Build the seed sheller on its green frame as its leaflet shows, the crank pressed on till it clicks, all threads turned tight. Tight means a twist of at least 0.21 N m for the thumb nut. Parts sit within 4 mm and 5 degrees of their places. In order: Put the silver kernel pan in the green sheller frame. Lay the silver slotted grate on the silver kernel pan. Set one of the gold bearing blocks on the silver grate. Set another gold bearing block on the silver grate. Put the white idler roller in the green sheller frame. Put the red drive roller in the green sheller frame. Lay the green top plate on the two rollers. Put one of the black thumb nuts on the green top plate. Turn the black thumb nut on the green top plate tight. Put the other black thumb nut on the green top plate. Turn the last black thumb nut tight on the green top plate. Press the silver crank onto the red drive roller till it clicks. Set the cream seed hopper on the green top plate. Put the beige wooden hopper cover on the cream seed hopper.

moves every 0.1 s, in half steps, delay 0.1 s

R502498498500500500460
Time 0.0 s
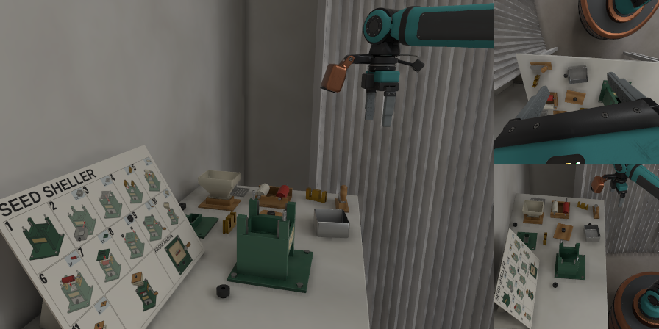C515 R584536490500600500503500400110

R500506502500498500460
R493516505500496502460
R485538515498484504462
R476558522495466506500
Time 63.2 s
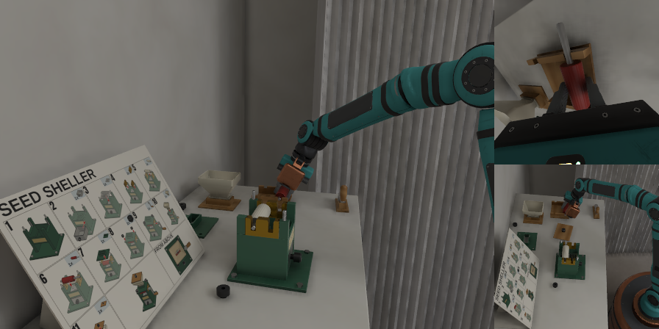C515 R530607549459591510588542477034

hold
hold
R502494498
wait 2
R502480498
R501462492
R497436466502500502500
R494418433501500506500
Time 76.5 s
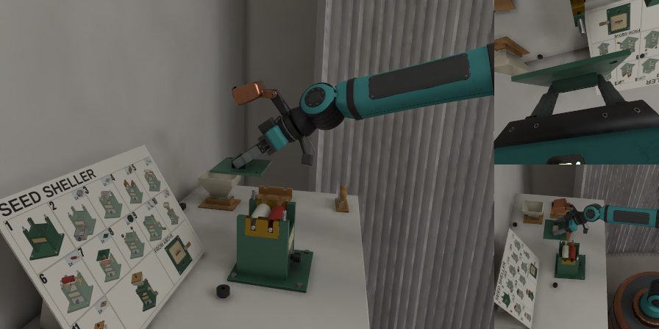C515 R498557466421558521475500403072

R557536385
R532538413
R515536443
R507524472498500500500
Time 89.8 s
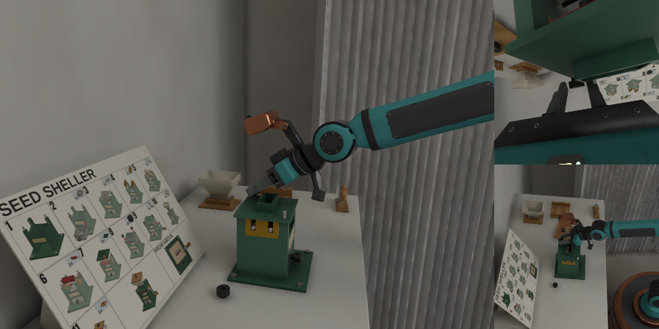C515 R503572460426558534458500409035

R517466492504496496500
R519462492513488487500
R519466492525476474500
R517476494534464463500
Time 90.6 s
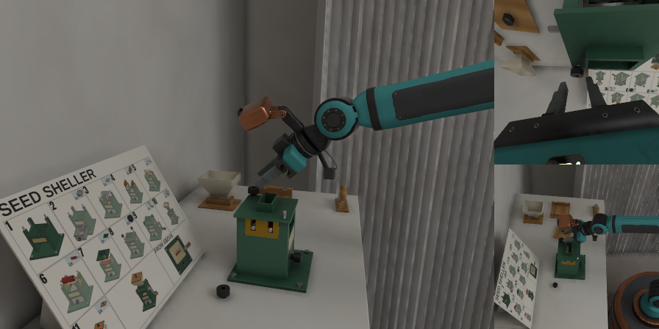C515 R507565458433568530485528405035

R508486497536440455500
R506486499534440457500
R504488498530438457500
R502486500528436458500
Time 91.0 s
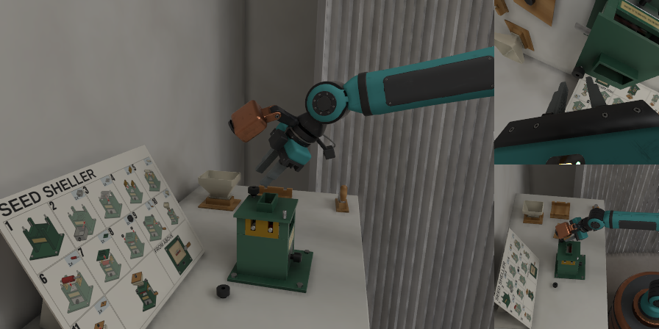C515 R508564457443578526525546415035

R500486500526434458500
R500488500524434460500
R498490500524432460500
R498490502522432462500
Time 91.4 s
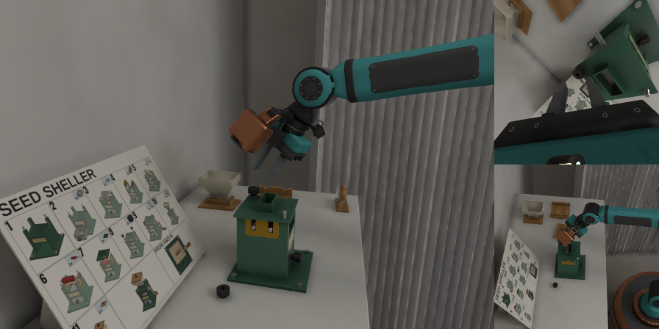C515 R508562458455587520564547439035

R498492502518430461510
R496492502515428463500
R496492502511426465500
R494492501511426467500
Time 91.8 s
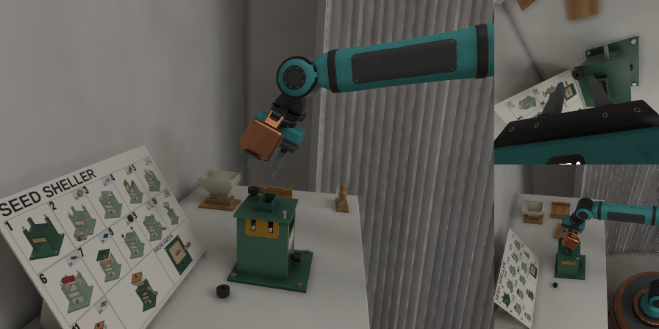C515 R507561458467593515590536475045

R496492502507426467500
R494492501505426468500
R496494502503424470500
R494496501501424472500
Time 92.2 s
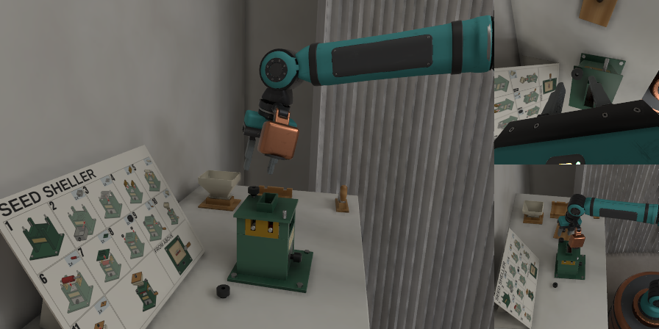C515 R506560458480598509597518517045

R494496503498426474500
R494498503496432476500
R496504504496442480500
R496510502497458486500
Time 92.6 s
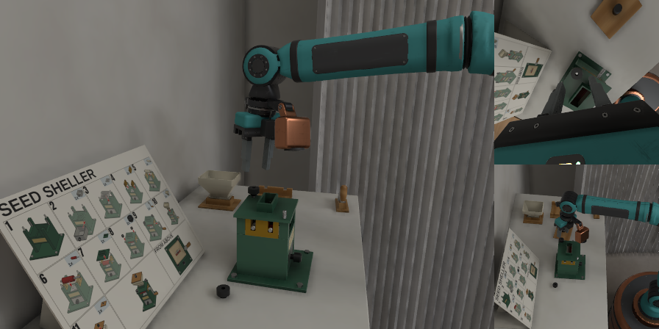C515 R505559459493600502583505556045

R498510500499476492500
hold
R502500498500496498500
R502498498
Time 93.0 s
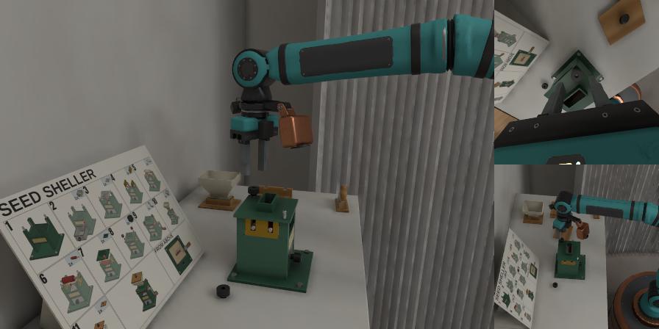C515 R504561459499600500571500571045

hold
hold
R502512498
R502528496
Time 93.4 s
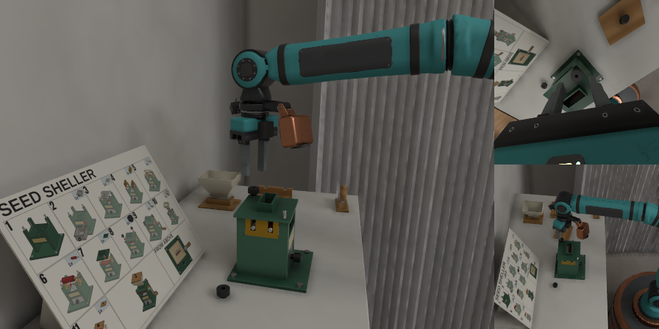C515 R504561459500600500570500571045

R502550496
R502560496
R502556498
R502542498
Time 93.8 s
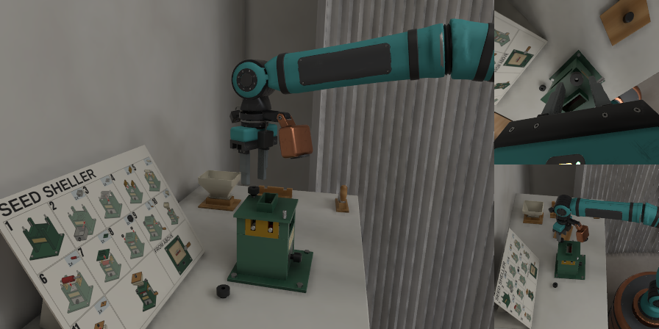C515 R504568459500600500570500571045

R502524498
hold
hold
R500498498500500500460
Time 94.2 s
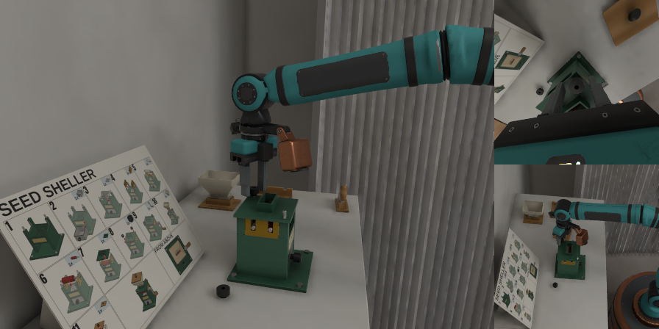C515 R504574459500600500570500571045

R500496498500500500460
R502496498500500500465
hold
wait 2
R500498498500548500500
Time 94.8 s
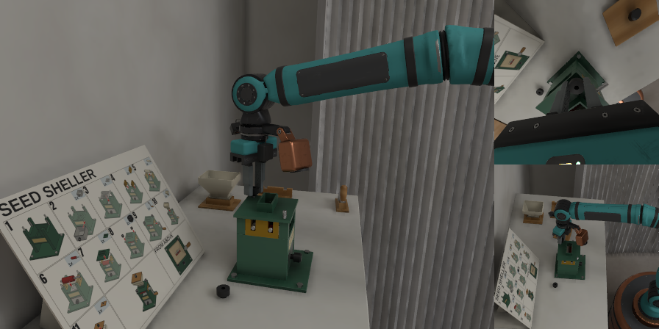C515 R504574459500600500570500571026

R500500498500594500500
R500500498500632500500
R500500498500644500500
R500500498500646500500
